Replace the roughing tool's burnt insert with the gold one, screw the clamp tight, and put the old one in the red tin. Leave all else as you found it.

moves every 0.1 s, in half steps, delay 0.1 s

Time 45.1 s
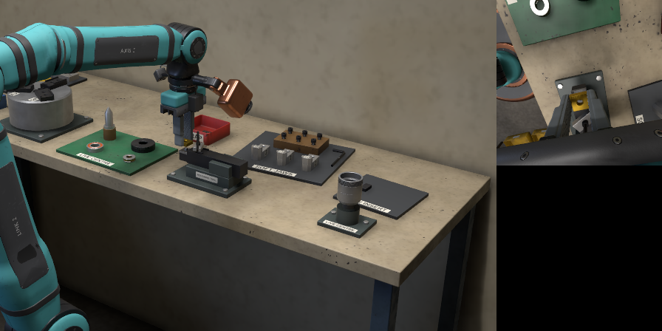C524 R467685687500600500555500584025

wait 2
R499504498500500497500
R500512497499500496500
R500518497
R500520497
hold
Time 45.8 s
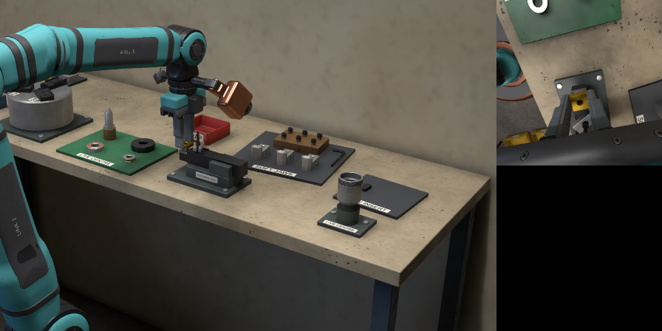C524 R468687687501600499555500584025

hold
hold
hold
R499500498500500500510
hold
hold
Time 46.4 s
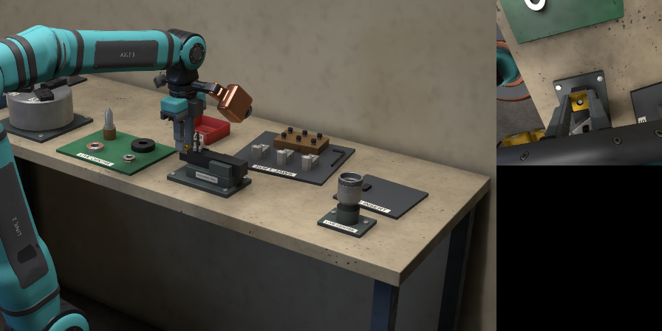C524 R468688687501600499555500584035

hold
R497488500
R496472501
R498460501500510500500
R504456502497526500500
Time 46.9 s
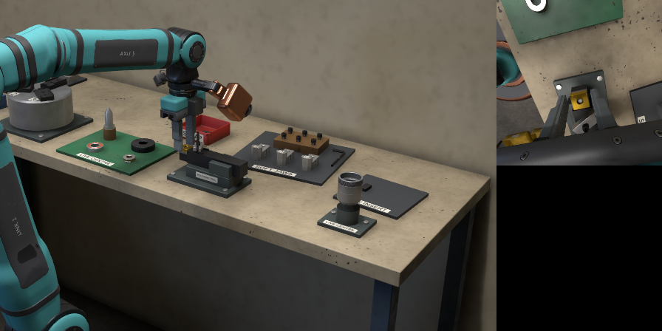C524 R468685687501600499556500583035

R511464501494544500500
R517476501492562499500
R520488499490572501496
R521494497490578501500
R523496499489580502500
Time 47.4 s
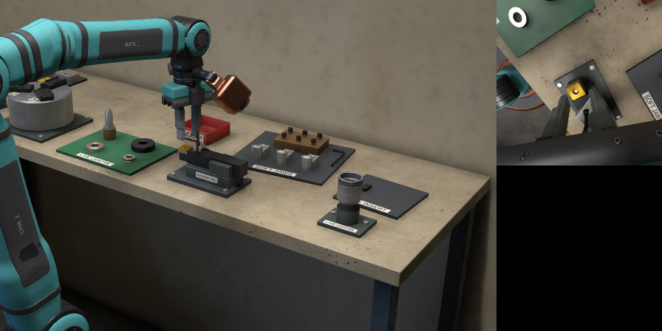C524 R471681687500600494586504552031

R523496499489582502500
R523498499489582502500
R521498500490580501500
R517502498490570501500
R514510498493554501500
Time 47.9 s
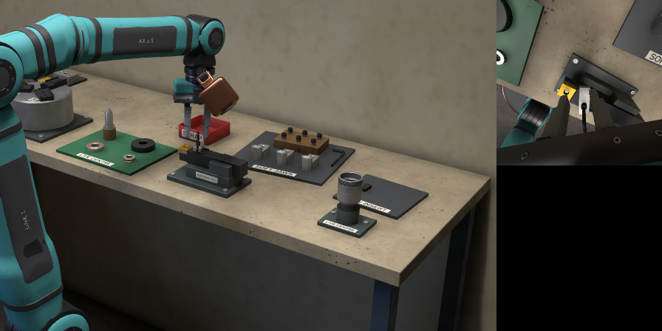C524 R475681687494599489600506505031

R509518495494536500500
R503526495
R499526496
hold
hold
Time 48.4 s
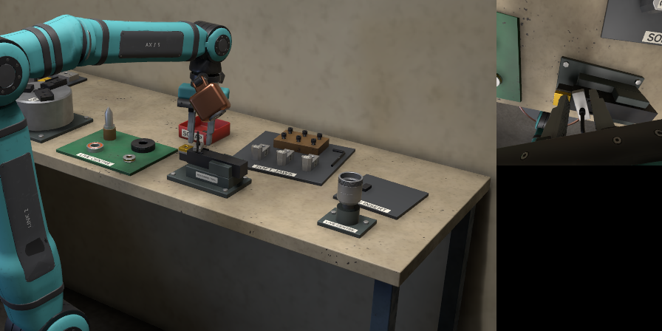C524 R476686687492599487599506489031

hold
hold
R499498498500500500470
hold
hold
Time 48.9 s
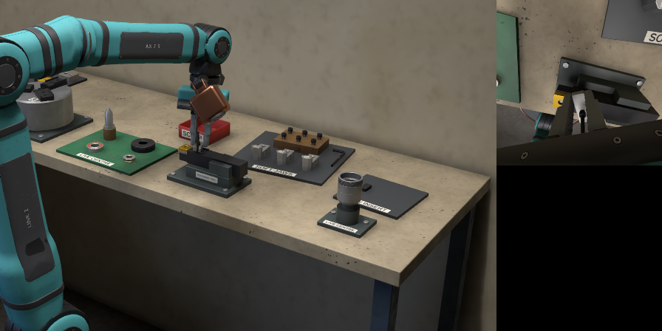C524 R476686687492599487599506489017

hold
R499498498500498500500
R499498498500492503500
R496496498501482504500
R493496498502466506500
R490496498502450506500
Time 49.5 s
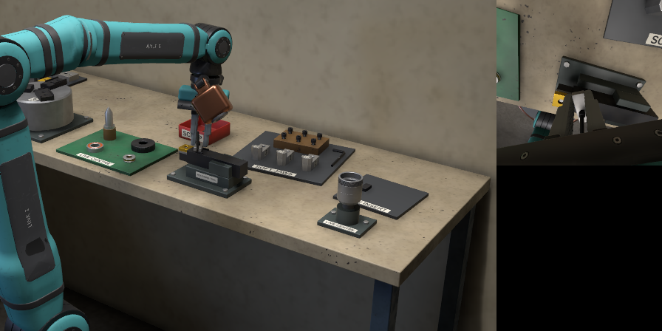C524 R476686687491599487600508497017

R487496498505436506500
R486496496505428506500
R485496495507424508500
R485496492505422509500
R484496490505420509500
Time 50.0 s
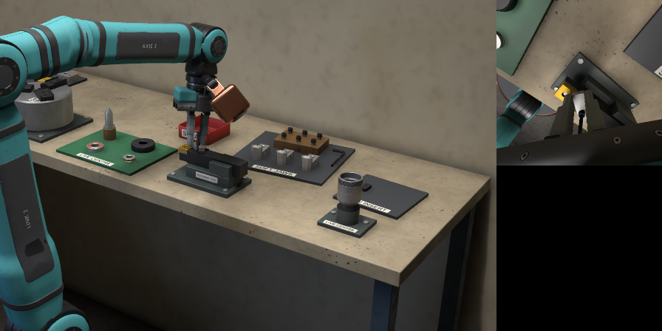C524 R474686686493599486590512543017

R485496489505422509500
R488496489506430510500
R491496489506440510500
R493496492505452509500
R495498494505464506500
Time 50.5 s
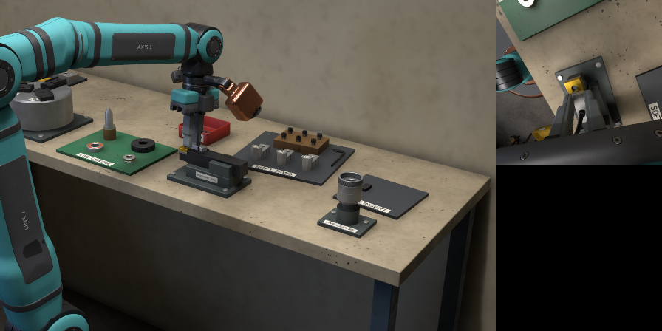C524 R472685684492599487560515578017

R496500495510478499500
R497500497518490493500
R497502497521498487500
R499500498522504486500
R499500498
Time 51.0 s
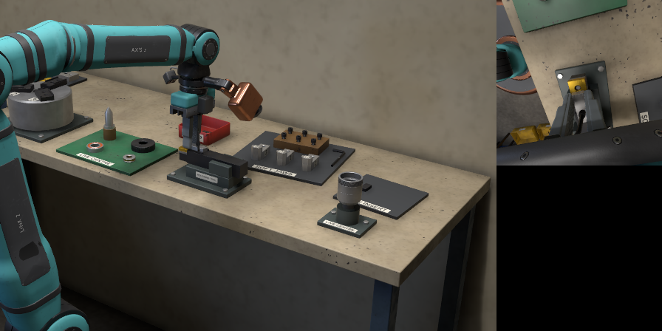C524 R471686684498600498554503584017

R499500498
R499500498503502497500
hold
hold
hold
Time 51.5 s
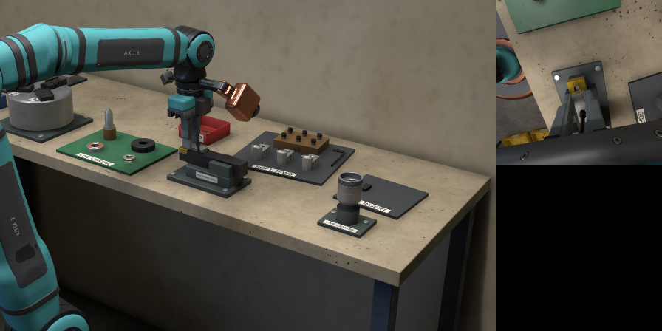C524 R471686684500600500554500584017

R499500498500500500511
hold
R499498498
hold
R496490501
R491478505
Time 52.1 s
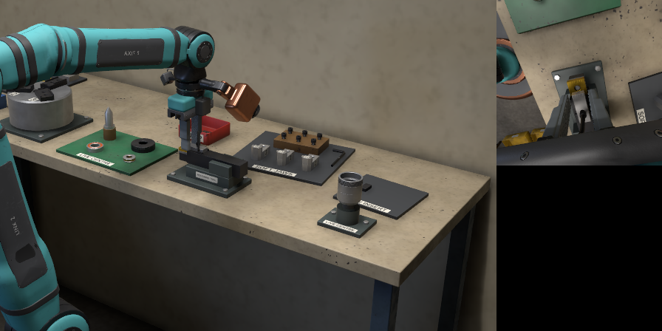C524 R471686684500600500555500584028

R493466522
R500462545
R526468554
R562482547
R588490516500500500472
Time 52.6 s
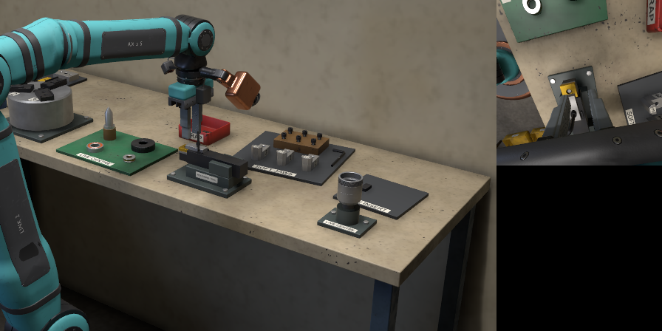C524 R474680691500600500554500584028

R600496474
R583498433
R551496406
R520498401
R502498414
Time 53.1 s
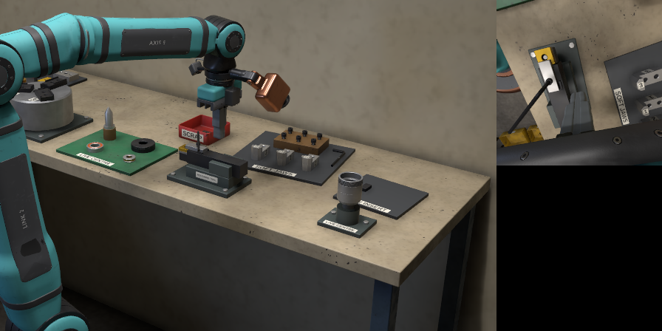C524 R488680681499600500554500584000

R494498439
R495498464
hold
hold
hold
